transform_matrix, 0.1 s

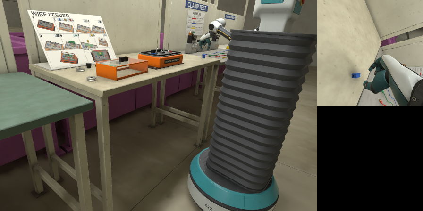R 529 -320 929, 8 -41 -91, 98 20 0, 21, tips 15 21 124, 15 72 126, 6 44 74, -10 41 66, -22 39 60. Base. Camera -323 1132 1089, 62 -68 -38, -72 -69 6
matrix: -0.176 0.981 0.085 0.529 0.891 0.196 -0.410 -0.320 -0.419 0.003 -0.908 0.929; gripper: 0.021; thumb: 0.015 0.021 0.124; index: 0.015 0.072 0.126; middle: 0.006 0.044 0.074; ring: -0.010 0.041 0.066; little: -0.022 0.039 0.060
base: 0.000 0.000 0.000

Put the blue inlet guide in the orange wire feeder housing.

matrix: -0.318 0.941 0.117 0.528 0.885 0.338 -0.321 -0.320 -0.342 0.001 -0.940 0.929; thumb: 0.014 0.021 0.124; index: 0.014 0.072 0.126; ring: -0.010 0.040 0.065; little: -0.021 0.039 0.060
